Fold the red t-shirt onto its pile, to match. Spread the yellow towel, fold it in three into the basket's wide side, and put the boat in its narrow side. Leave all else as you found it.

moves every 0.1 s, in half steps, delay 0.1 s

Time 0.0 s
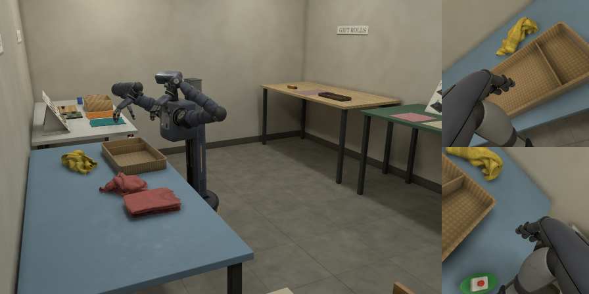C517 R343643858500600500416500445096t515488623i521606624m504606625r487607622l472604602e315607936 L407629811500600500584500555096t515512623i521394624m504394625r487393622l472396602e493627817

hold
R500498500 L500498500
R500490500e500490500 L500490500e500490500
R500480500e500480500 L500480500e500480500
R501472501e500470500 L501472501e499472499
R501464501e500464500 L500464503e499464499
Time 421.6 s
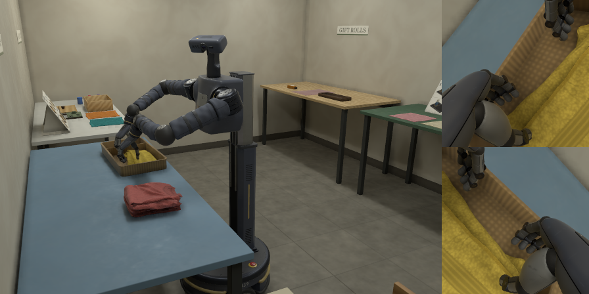C517 R361669781518598504423517439052t515513624i521580625m504580625r487581622l473583610e410593860 L375671741515599508599485502056t515489625i521417625m504417625r488417622l472415609e435619668

R504522499 L504522502
R503526500 L503522500
R503528500 L501524501
R503526500 L501522501
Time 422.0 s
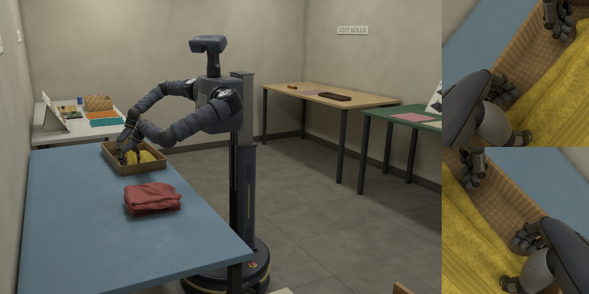C517 R362675781518598505423517439052t515513624i521580625m504580625r487581622l473584610e409594859 L376676741512599507599488501058t515490625i521416625m504417625r488416622l472414609e436622668

R501516501 L503512500
hold
Lt500501500
Rt500505500i500496500m500496500r500496500l500497500 L500502500t500496500i500504500m500504501r500504500l501504500
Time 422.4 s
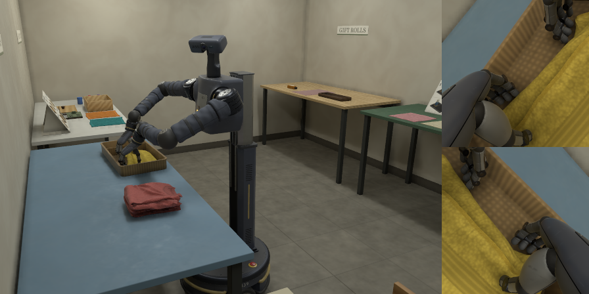C517 R362677781518598505423518439053t515513624i521580625m504580625r487581622l473584610e408595859 L376678742512599507599488501058t515489625i521416625m504416625r488416622l472414609e437623668

R500502500i500495500m500495500r500495500l500496500 Li500505500m500505500r500505500l501505500
Rt500505500i500495500r500495500 Li500505500r500505500
Rt500505500i500495500m500495500r500495500l500497500 Lt500496500i500505500m500505500r500505500l500504500
Ri500495500m500495500r500494500l500496500 Lt500496500i500505500m500505500r500505500l500504500
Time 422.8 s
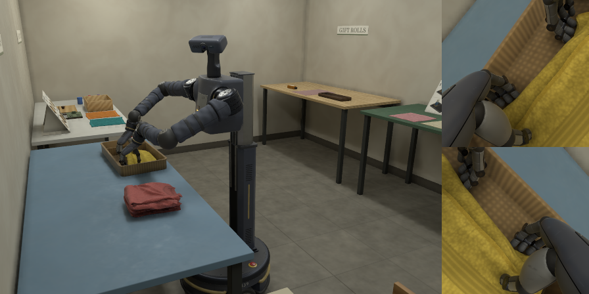C517 R363677781518598505423518439045t515515624i521575625m504575625r487576622l473580610e408595859 L376678742512599507599488501051t515487625i521422625m504421625r488421622l473419609e437623668

Ri500495500r500494500 Lt500496500i500505500m500505500r500505500l500504500
Rt500505500i500495500m500496500r500494500l500496500 Lt500496500i500505500m500505500r500505500l500504500
Ri500495500m500496500r500494500l500496500 Lt500495500i500505500m500505500r500505500l500504500
Rt500505500i500495500m500496500r500494500 Lt500495500i500505500m500505500r500505500l500504500
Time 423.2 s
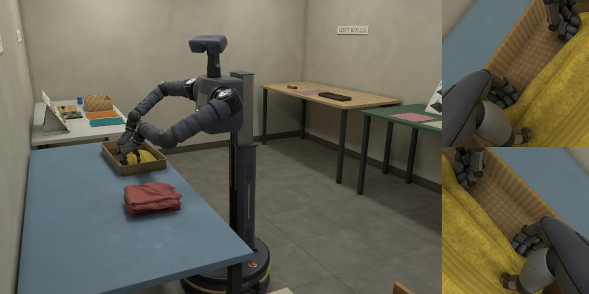C517 R363677781518598505423518439036t515518625i521569625m504569625r487568622l473575610e408595859 L376678742512599507599488501043t515485625i521428625m504428625r488428622l473425609e437623668

Rt500506500i500495500m500496500r500494500l500496500 Lt500494500i500505500m500505500r500505500l500504500
Rt500506500i500495500m500496500r500494500l500496500 Lt500494500i500505500m500505500r500505500l500504500
Rt500506500i500495500m500496500r500494500l500496500 Lt500493500i500505500m500505500r500505500l500504500
Rt500507500i500494500m500496501r500494500l500495500 Lt500493499i500506500m500505500r500505500l500505500
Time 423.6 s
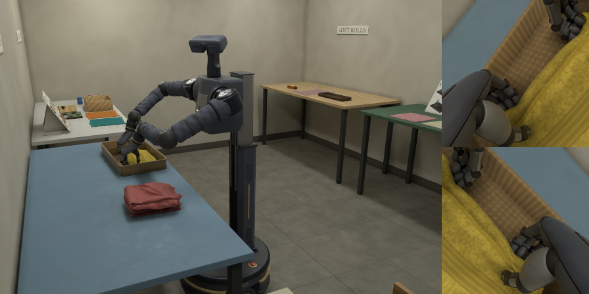C517 R363677781518598505423518439027t515521625i521563626m504565625r487561622l473570610e408595859 L376678742512599507599488501033t515482625i521434626m504434625r488434622l473430609e437623668

Rt500507500i500494500m500496501r500494499l500495500 Lt500492499i500506500m500505500r500505500l500505500
Rt500508499i500494499m500495500r501493499l500495500 Lt500492499i500506500m500505500r500505500l500505500
Rt500509499i500493499m500494499r501494500l500494500 Li500506500m500505500r500505500l500505500
Rt500509499i500493499m500494499r500495500l500494500 Lt500494500i500507500m500505500r500505500l500505500
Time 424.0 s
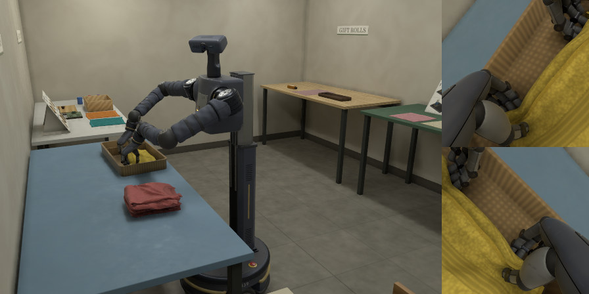C517 R363677781518598505423518439017t515526625i521558626m504559625r488554622l472564610e408595859 L376678742512599507599488501022t515477625i521440626m504440625r488440622l473436609e437623668

Rm500495500r500495500l500494500 Lt500493500i500507499m500505500r500505500l500505500
Rt500502499i499494499m500495500r500494500l500494500 Lt501493500i500508499m500505500r500505500l500505500
Ri499494499m500495500l500494500 Lt501497499i500508499m500506500r500506500l500506500
R500502500m500494499l500494500 Lm500506499r500506500l500506500
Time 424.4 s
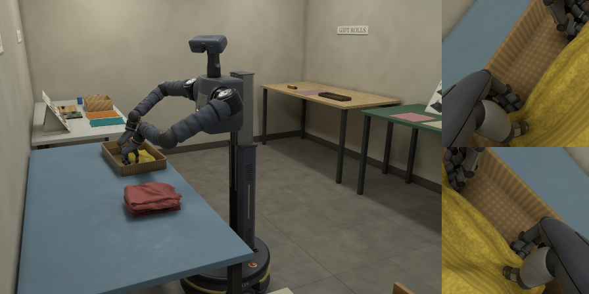C517 R362677781518598505423517439012t515526625i521554626m503554626r487548622l472556610e408595859 L376678742512599507599488501016t515476625i521445626m504444626r488445622l472442609e436623668

Ri500494499m501494500l500494500 Li500508498m500507499r500506500l500506500
Ri500494499m501494500l500495499 Lm500507499r500506499l500506500
Rt501512498m501498499 Ll500505500
Rt502528492i498487495m500494496 Lt501480496i499509497m500504498
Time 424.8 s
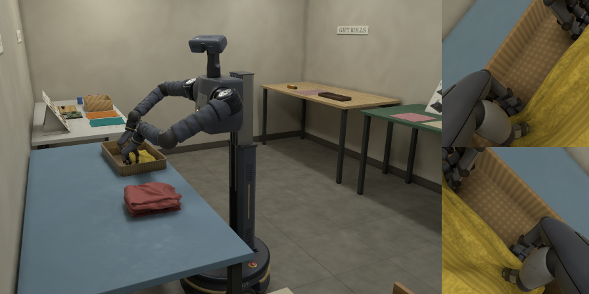C517 R362677781518598505423517439010t515525625i521551626m504550626r488547622l472549609e408595859 L376678742512599507599488501014t515479625i522449626m504450626r487452622l472449610e436623668

Rt504541484i498480491m501490494 Lt503464489i498517493m501507495
Rt505543480i498478488m501488493 Lt505454481i497523488m501510493
Rt505542480i499478489m501487493 Lm501511493
Rt505542480 Lt505459481i499524488m501512494
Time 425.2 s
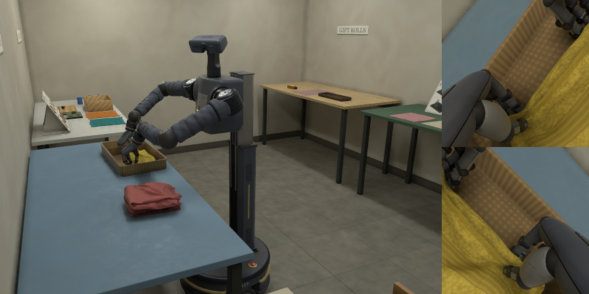C517 R363677781518598505423517439006t515530624i521550626m507551626r488547622l472549609e408595859 L376678742512599508599488501006t515471624i520450625m502450625r487452622l472451610e436623668

Lt505459481
Rt505542480i497476488m501486493 Lm503513494
Li497524488
Rt505542480m502485493 Lt505459481
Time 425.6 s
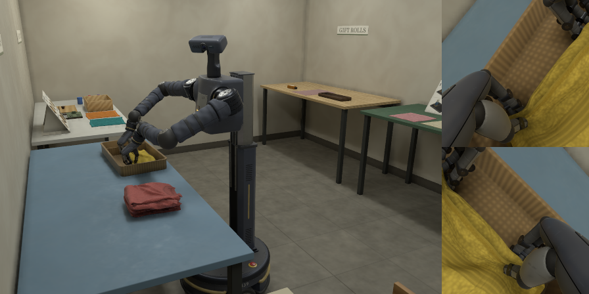C517 R363677781518598505423517439005t516530625i522550626m505551626r488547622l472549609e408595859 L376678742512599507599488501005t515471624i521450625m502451626r487452622l472451610e436623668

Lt505458480m503513493
Lt505457480
R499488499499500501500t505543479 L500492497
R496470498496498504500 L500472497499498501500
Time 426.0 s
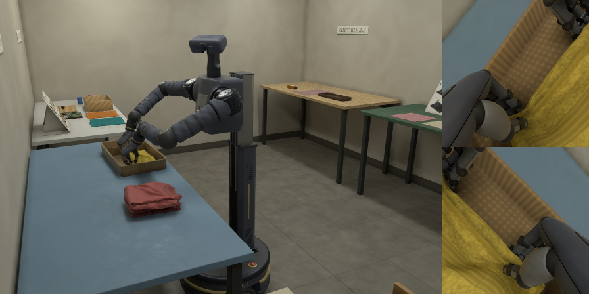C517 R362676781518598505423517439005t516530625i522550626m504550627r488547622l472549609e409595859 L376677742512599507599488501005t515471624i521451625m502451626r487452622l472451610e436622668

R494458500495498507500 L499458496e490476495
R494454500497498506500 L497452497499498499500e487468495
R493450498495498507500 L499448496497496503500
R493442495495496510500 L500442497497494508500
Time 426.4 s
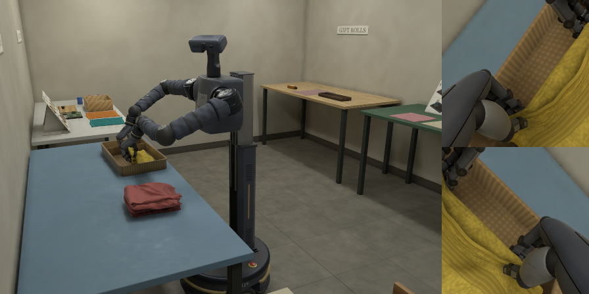C517 R361667780513599502423511437005t516530625i522550626m504550627r488547622l472549609e412592862 L376667741511599506599489503005t515470624i522451625m503451626r487452622l472451610e434617667

R493438495497494511500 L503438497497494511500
R493438495495492510500 L503438497497494511500
R492444494494492511500 L499446496495494513500
R486454494491494511500 L495454494496494514500
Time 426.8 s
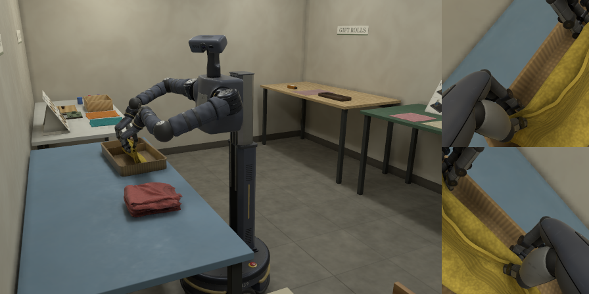C517 R359653779504600499426502433005t516531625i522551626m504550627r488547622l472549609e415589864 L375654740501600504600498508004t515470624i522450625m502451626r487452622l472451610e433612666

R485460492489496512500 L492460494496496514500
R483462494489496512500 L489462491498496515500
R485462492489496512500 L492464491498496515500e496478493
R485462492488496511500 L492464491498496515500
